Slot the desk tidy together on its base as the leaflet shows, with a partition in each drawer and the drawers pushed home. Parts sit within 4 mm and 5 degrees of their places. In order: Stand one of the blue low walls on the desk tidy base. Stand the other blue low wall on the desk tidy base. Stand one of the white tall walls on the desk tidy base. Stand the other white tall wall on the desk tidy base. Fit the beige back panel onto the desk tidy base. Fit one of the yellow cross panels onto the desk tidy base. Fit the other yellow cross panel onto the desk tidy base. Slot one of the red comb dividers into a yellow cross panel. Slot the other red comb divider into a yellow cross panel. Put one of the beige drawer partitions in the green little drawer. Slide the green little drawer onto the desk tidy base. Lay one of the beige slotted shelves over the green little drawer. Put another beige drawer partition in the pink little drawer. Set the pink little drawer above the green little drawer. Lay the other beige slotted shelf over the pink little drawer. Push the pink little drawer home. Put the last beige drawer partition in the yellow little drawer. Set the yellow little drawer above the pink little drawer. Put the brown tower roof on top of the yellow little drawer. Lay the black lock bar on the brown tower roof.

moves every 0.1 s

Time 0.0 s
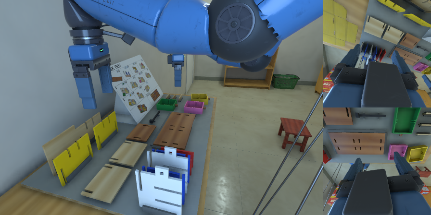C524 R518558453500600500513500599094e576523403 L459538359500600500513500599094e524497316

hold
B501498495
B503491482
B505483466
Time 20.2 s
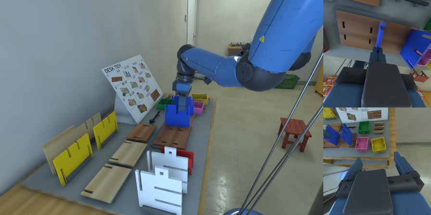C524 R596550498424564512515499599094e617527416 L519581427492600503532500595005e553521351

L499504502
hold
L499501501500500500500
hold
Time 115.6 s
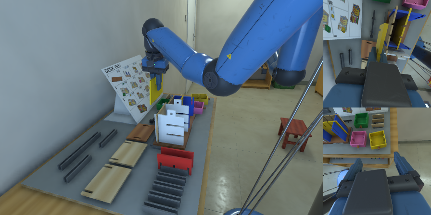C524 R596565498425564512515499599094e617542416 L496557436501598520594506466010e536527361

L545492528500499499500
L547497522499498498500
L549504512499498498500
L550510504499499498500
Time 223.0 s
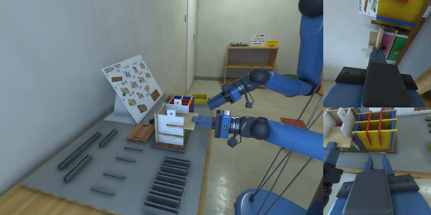C524 R551582437419557510512500599028e672569455 L526581403405500532500600500005e633568325

hold
hold
L498500501
L496499502
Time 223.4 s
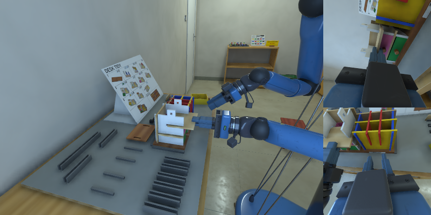C524 R551582437419557510512500599028e672569455 L526581403405500532500600500005e633568325

L495499502
L494500501
L496500501
L498500501
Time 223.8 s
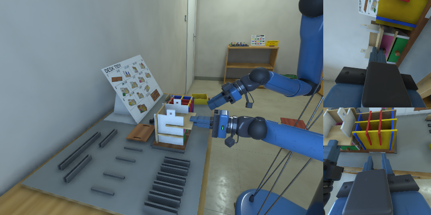C524 R551582437419557510512500599028e672569455 L524581404405500533500600500005e633568326

L497500501
hold
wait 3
L502500499
L506500498
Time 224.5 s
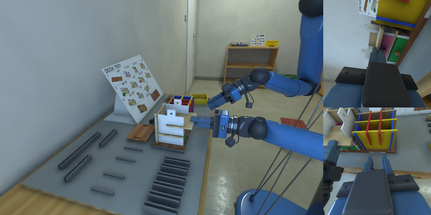C524 R551582437419557510512500599028e672569455 L525581404405500533500600500005e633568326

L505499498
L503499499
L502500500
hold
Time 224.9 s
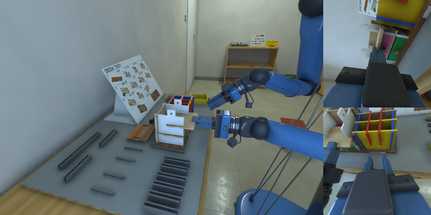C524 R551582437419557510512500599028e672569455 L526581403405500532500600500005e633568325

hold
hold
L498500500
L497499500
L495499500
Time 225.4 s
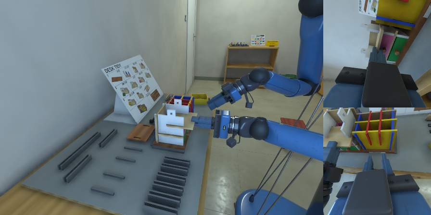C524 R551582437419557510512500599028e672569455 L525581403405500533500600500005e633568325

L494500501
L496500501
L498500501
hold
hold
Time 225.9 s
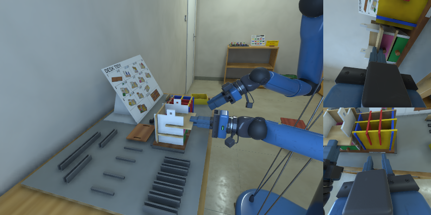C524 R551582437419557510512500599028e672569455 L524581404405500533500600500005e633568326

hold
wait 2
L502500500
L506500498
L506500498
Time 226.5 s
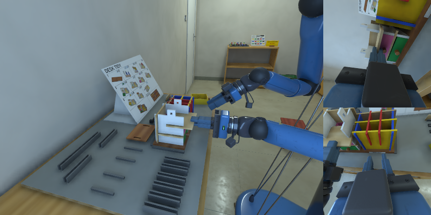C524 R551582437419558510512500599028e672569455 L525581403405500532500600500005e633568325

hold
hold
L501499500
hold
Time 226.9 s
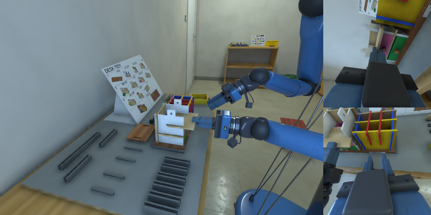C524 R551582437419557510512500599028e672569455 L526581403405500532500600500005e634568325

hold
L498500501
L496500502500500501500
L495500502
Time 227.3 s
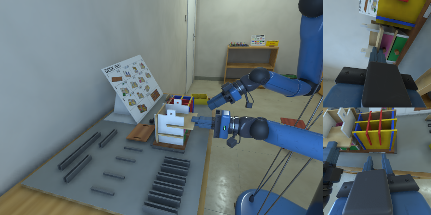C524 R551582437419557510512500599028e672569455 L525581404405500532500600500005e633568325

L495500501
L496500501
hold
L499499500
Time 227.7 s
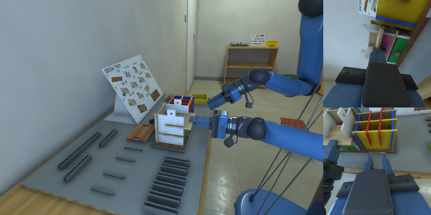C524 R551582437419557510512500599028e672569455 L524581404405499532499600500005e632568327

hold
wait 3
L500500500500500500510
L500500500500500500507
hold
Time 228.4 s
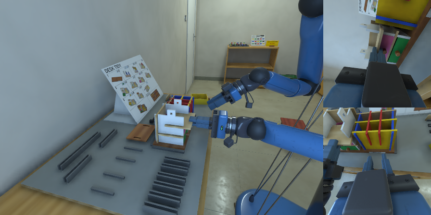C524 R551582437419557510512500599028e672569455 L524581404405499532499600500007e632568327

hold
hold
hold
L502500500
L507500498
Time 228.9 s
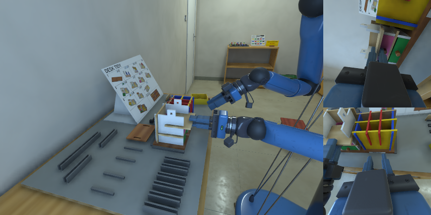C524 R551582437419557510512500599028e672569455 L524581404405499532499600500012e633568327

L510500497
L511500496
L509498497
L504495499
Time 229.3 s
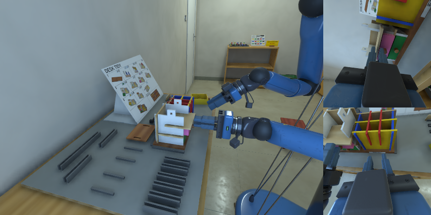C524 R551582437419557510512500599028e672569455 L528581402405499532499600500012e634567323

L498494501
L493496502
L490499503
L488500504
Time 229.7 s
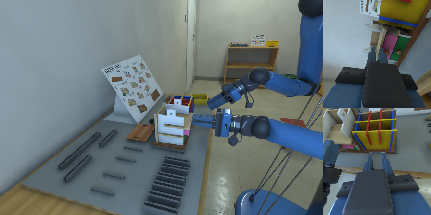C524 R551582437419557510512500599028e672569455 L526579403405499532499600500012e634568325

L488500504
L489500503
L492500502
L495500501
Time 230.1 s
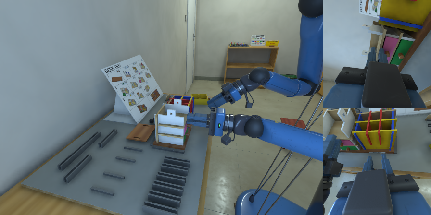C524 R551582437419557510512500599028e672569455 L521579405405499532499600500012e632569329

hold
L503500499
L510498497
L517496495
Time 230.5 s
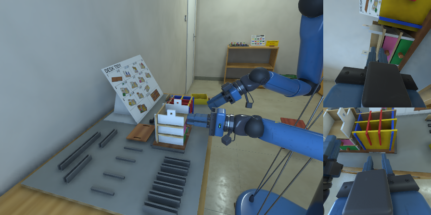C524 R551582437419558510512500599028e672569455 L523579404405499532499600500012e632569327

L515496495
L507498498
hold
L500500501
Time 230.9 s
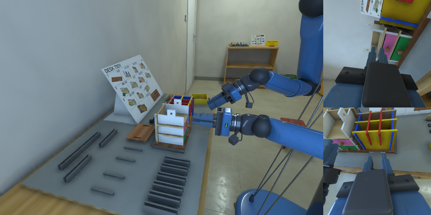C524 R551582437419557510512500599028e672569455 L527578403405499532499600500012e634567324

hold
R507500498 L505498498
R520500494 L513495496
R529499491 L519492494
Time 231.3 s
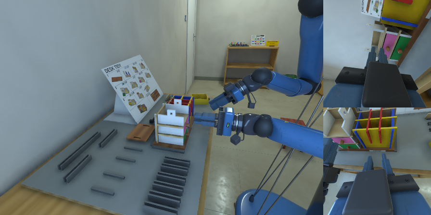C524 R553582436419558510512500599028e675568457 L528578403405500532500600500012e635567322

R533499490 L523491493
R526500492 L518493495
R512500496 L507496498
hold
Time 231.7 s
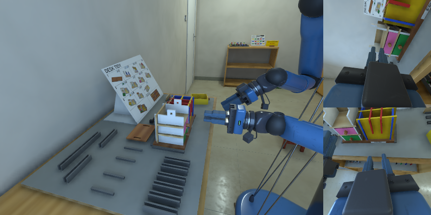C524 R566582432419557510512500599028e681565466 L536574400405499532499600500012e636564315

R499501501
hold
B503503502
B510512506
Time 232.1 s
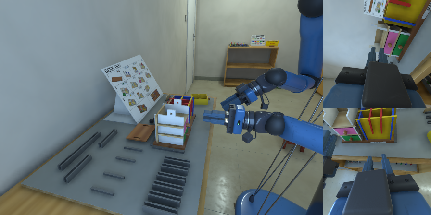C524 R565582432419557510512500599028e680565465 L536574399405499532499600500012e635564315

B520524512
B528533517
B532537520
B532537519
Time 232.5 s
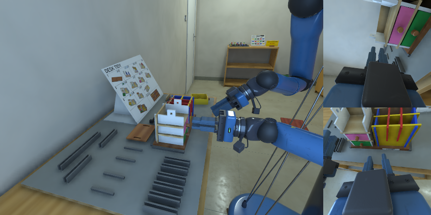C524 R548582419418557506507500600028e662565458 L520574385404500527500600500012e624564305

B527531516
B518521512
B507509506
hold
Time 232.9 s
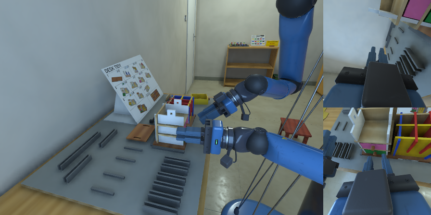C524 R535582407418558503503499600028e648565451 L508575373403500524500600500012e616564297

L504498502
hold
hold
hold
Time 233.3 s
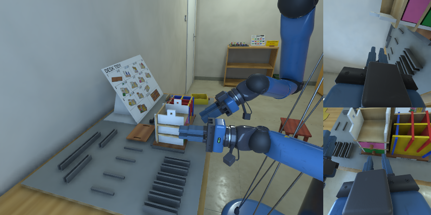C524 R537582409418557503503500600028e648565452 L510574374403499524499600500012e617564298

R499500499
hold
hold
hold
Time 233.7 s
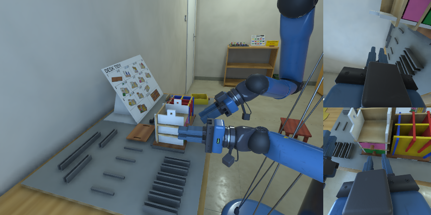C524 R536582408418557503503500600028e648565451 L510574373403499524499600500012e616564298

hold
R499496499e500496500 L499496499e500496500
R500488500e500488500 L500488500e500488500
R500480500e500482500 L501480500e500482500
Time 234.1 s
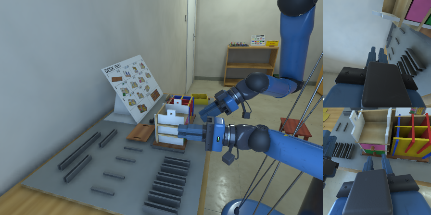C524 R536579408418557503503500600028e648563451 L510572373403499524499600500012e617562298

R501475500e499480499 L501475500e500479500
R501475500e499480499 L500475500e500479500
R500478500e500480500 L500478500e500480500
R499481500e500480500 L500481500e500480500
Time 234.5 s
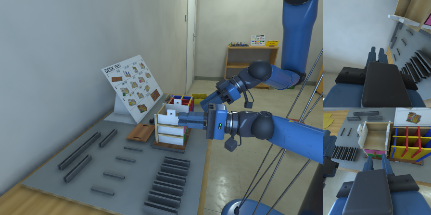C524 R536569408418558503503500600028e648554451 L510561373403499524499600500012e617553297

R499485500e501480500 L500485500e500480501
R500491500e501484501 L500492500e499486501
hold
hold
